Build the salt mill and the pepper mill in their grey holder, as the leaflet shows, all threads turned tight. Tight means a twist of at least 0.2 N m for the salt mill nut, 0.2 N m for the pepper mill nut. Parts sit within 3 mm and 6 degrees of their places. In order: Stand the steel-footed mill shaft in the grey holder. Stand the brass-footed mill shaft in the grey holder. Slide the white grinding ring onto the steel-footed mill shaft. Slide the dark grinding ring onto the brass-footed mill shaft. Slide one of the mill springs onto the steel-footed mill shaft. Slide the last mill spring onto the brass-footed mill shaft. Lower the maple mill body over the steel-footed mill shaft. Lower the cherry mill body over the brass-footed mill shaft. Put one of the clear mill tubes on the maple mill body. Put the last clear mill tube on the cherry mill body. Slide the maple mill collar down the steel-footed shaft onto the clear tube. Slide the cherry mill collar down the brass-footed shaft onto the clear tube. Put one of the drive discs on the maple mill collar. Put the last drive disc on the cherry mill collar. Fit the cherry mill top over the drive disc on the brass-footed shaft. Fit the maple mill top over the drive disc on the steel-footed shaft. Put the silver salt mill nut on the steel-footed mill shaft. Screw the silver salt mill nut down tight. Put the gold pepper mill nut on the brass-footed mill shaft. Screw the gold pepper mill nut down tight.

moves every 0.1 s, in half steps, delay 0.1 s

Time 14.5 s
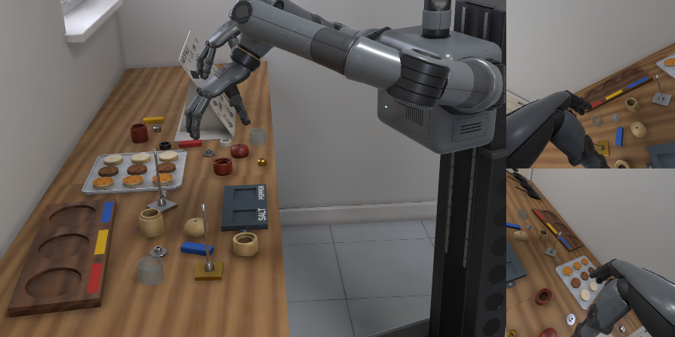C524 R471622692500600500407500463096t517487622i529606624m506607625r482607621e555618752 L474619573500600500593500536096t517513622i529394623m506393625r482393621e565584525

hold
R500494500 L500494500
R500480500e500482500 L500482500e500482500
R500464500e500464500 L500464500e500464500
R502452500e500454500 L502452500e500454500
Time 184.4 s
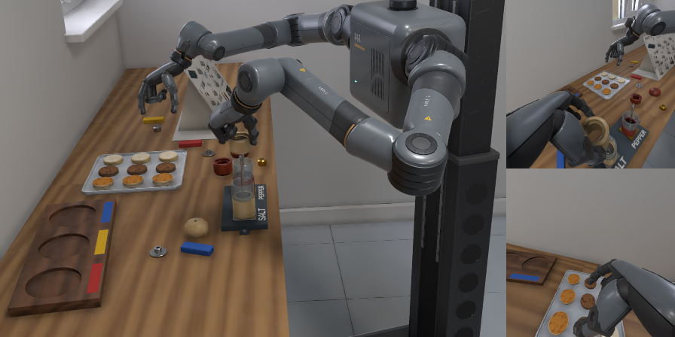C524 R425641674498591458401505516045t517505624i527588625m506544575r487540566e525608744 L483634595520591537593495463032t517488624i526424625m506455563r486457556e559618511

L499546514
L500564502t502486499
L502572498
L502566498
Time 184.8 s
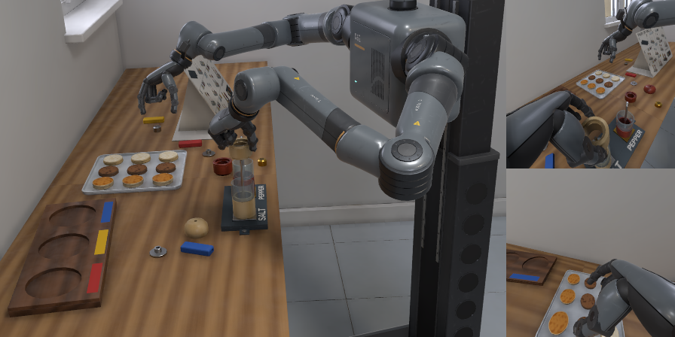C524 R425641674497591458401505516045t517505624i527588625m506544575r487540566e525608744 L482645598521591536592495461032t517488624i526424625m506455563r486457556e561623512

L500550500
L500528500
L500512500
L500504500
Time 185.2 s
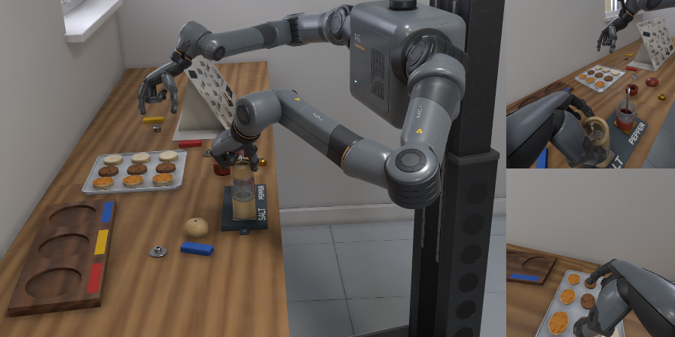C524 R425641674498591458401505516045t517505624i527588625m506544575r487540566e525608744 L482654598521591537592495461032t517488624i526424625m506455563r486457556e563626513

Lt501485499
hold
hold
hold
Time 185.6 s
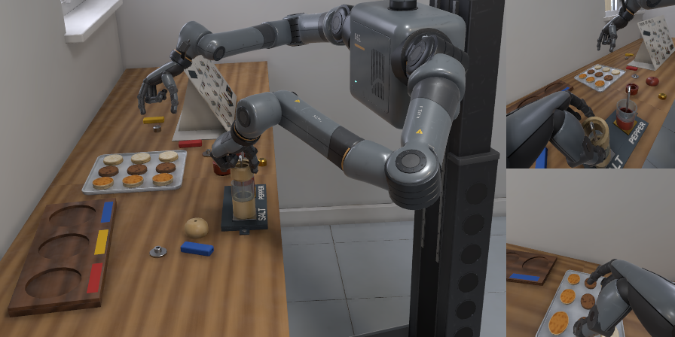C524 R425641674498591458401505516045t517505624i527588625m506544575r487540566e525608744 L482654598521591537592495461032t516488624i526424625m506455563r486457556e563626513

L500506498
L498512498
L498514500
L500512500
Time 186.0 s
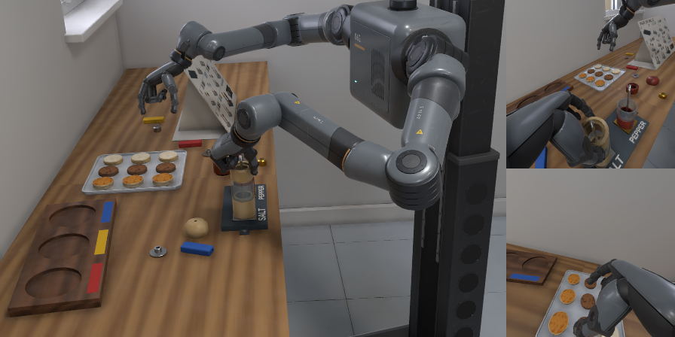C524 R425641674498591458401505516045t517505624i527588625m506544575r487540566e525608744 L482656598521591537592495461032t516488624i526424625m506455563r486457556e563627514

L500510500
L500510500
L502508500
L502506500e500494498
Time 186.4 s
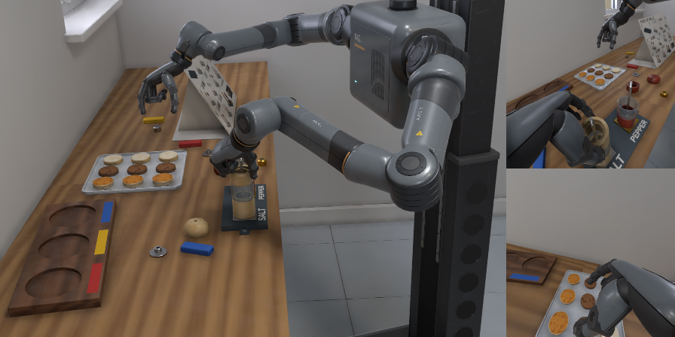C524 R425641674498591458401505516045t517505624i527588625m506544575r487540566e525608744 L482658598521591537592495461032t516488624i526424625m506455563r486457556e564627514

hold
L500502500
hold
hold
R514510501500496500500 L500504500t501493499i499507499
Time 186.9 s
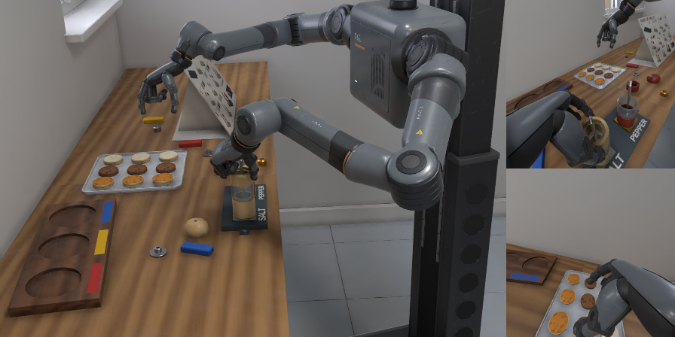C524 R425641674497591458401505516045t517505624i527588625m506544575r487540566e525608744 L482658598521591537592495461032t516488624i526424625m506455563r486457556e564626513

R530522503500490500500 Lt499500500i500501500
R551536507500486500500 Lt500501500i500499500
R567548509500482500500 Lt500501500i500498500
R577556510500478500500 Lt500501500i500498500
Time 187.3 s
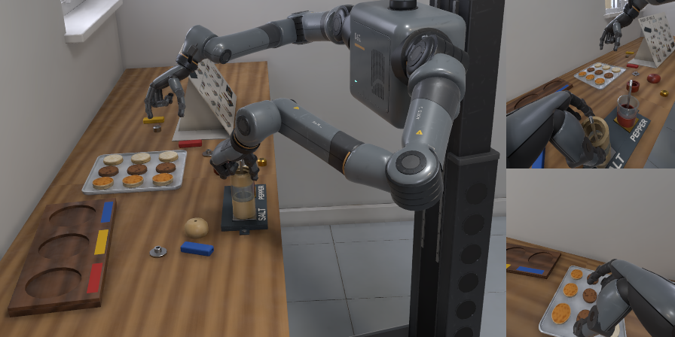C524 R433647675501591458400505508045t517505624i527588625m506544575r487540566e534606748 L482659598521591537592495461034t516490624i526423625m506455563r486457556e564627513

R579558510500476500500 Lt500502500i500497500
R579560510500476500500 L498492496t500508500i501491500m500501504r500501504
R579560510500476498500e556484516 L493484489t501505500m500501507r500503506
R575558510500478498500e547486511 L485476473m500501509r500502507
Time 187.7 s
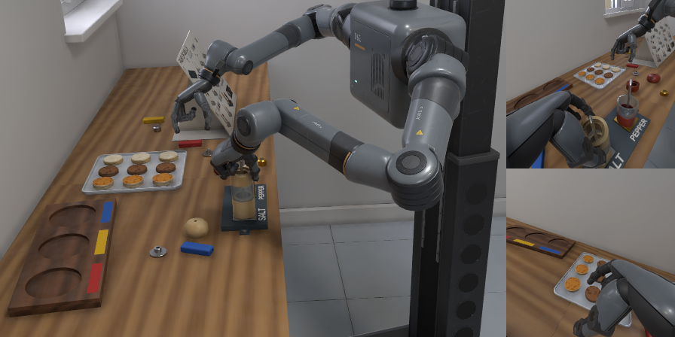C524 R451660677508591459401504490045t517505624i527588625m506544575r487540566e547603752 L482658597521591537592495461042t516495624i527416625m506456566r487458558e564626513

R567552507500482500500e541492508 L477470456500498500500t500499500m500500506r500501506
R551544505500486500500e531498505 L475470438500492500500t500499500i500499500m500500504r500500504
R528530503500490498500 L480474428500484500500r500500503
R514520501 L485482415500474500500m500500502
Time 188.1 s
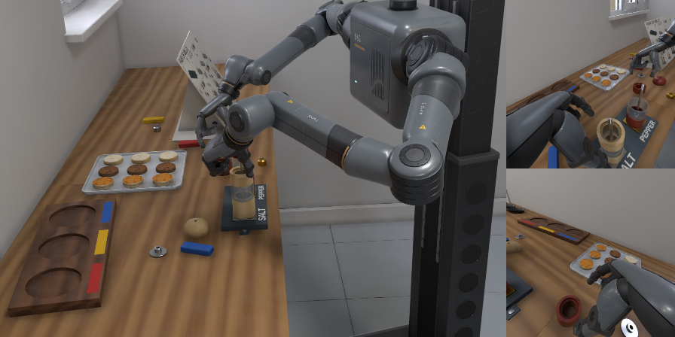C524 R464670679513591460402504478045t517505624i527588625m506544575r487540566e553602754 L477652587519591537594495465044t517495624i527413625m506457573r487460565e566621510

R504510500 L490486409500466500500
L492486408500462500500
R500500500 L495488410500462500500
L495490410500462500500
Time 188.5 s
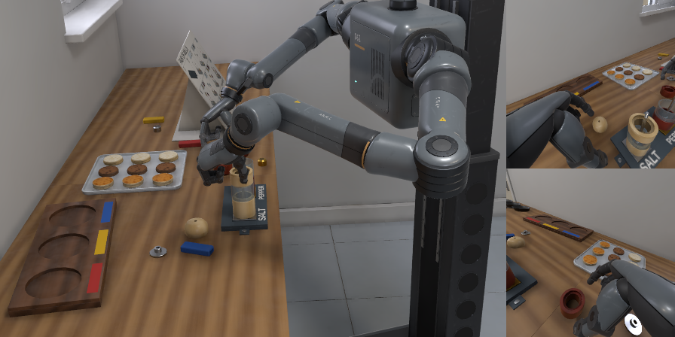C524 R465672679514591460403505477045t517505624i527588625m506544575r487540566e553602753 L475649568509591541599495490044t517495624i527413625m506457575r487460566e577616505

L495488410500464500500
L494488408500464500500
L494488408498462500500
L495488410498462500500
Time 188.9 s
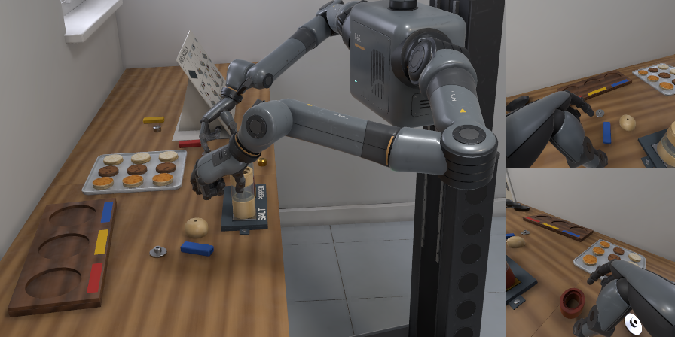C524 R465672679514591460403505477045t517505624i527588625m506544575r487540566e553602753 L473646548497590542598495517044t517495624i527413625m506457575r487460566e585611503

L495488410500464500500
L493488410500464500500
L493490412500462500500
L495490414500464500500
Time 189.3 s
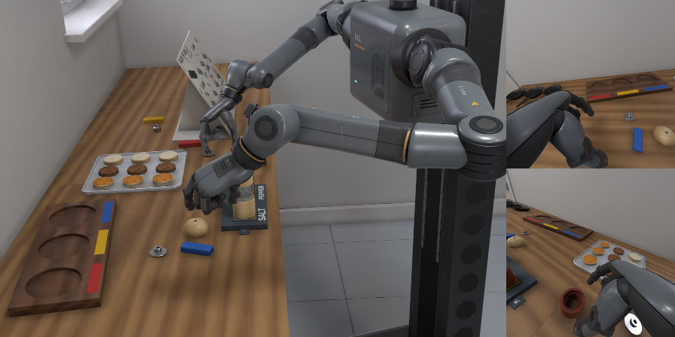C524 R465672679514591460403505477045t517505624i527588625m506544575r487540566e553602753 L471643528485591540590495544044t517495624i527413625m506457575r487460566e590608502

L496490422500468500500
L496492440498474500500
L496496462498484500500
L498498484
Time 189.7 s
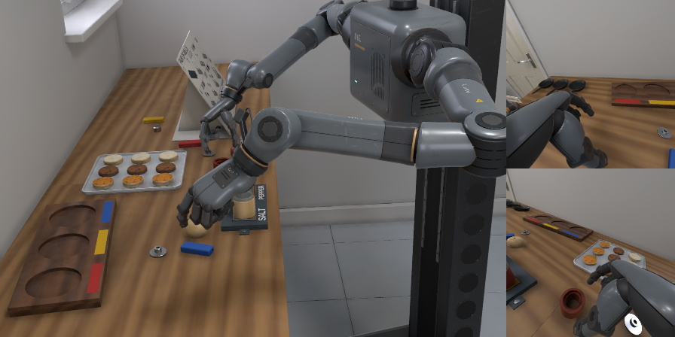C524 R465672679514591460403505477045t517505624i527588625m506544575r487540566e553602753 L470642513477591536578495562044t517495624i527413625m506457575r487460566e591607502

L500498496500498500500
hold
hold
R501506490
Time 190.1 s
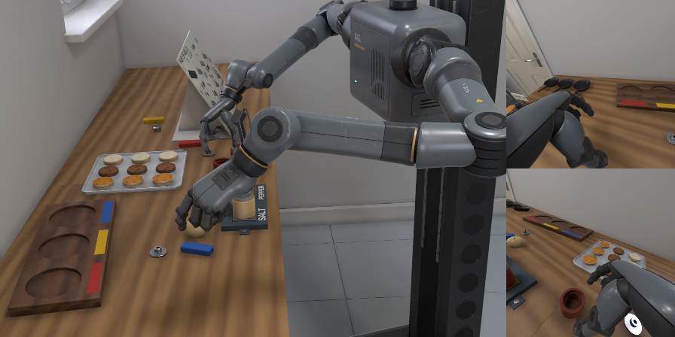C524 R465672679514591460403505477045t517505624i527588625m506544575r487540566e553602753 L470641512476590535577495564044t517495624i527413625m506457575r487460566e591607502

R502514478
R505522469
R505526469
R504530479
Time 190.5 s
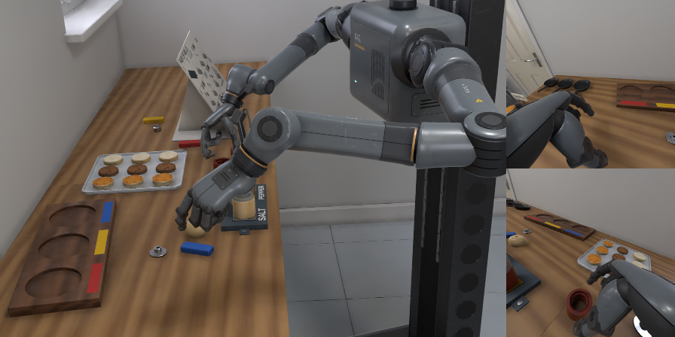C524 R466677673514591460403505477045t517505624i527588625m506544575r487540566e552609752 L469641512477591535577495564044t517495624i527413625m506457575r487460566e591607502

R503530490
R502524496
R502516498
hold
